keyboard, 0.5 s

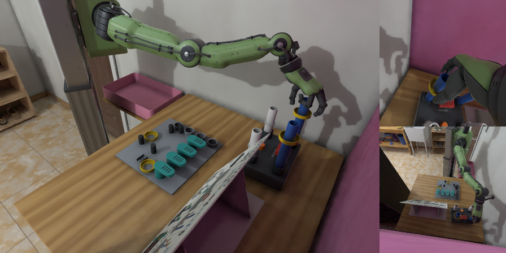R 382 428 664, 15 99 7, 64 -4 -77, 71, tips 15 3 125, 24 90 125, 7 90 125, -10 40 66. Base. Camera 662, 0 61 79, 100 0 0

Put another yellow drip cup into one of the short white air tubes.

> r41 w1 q3
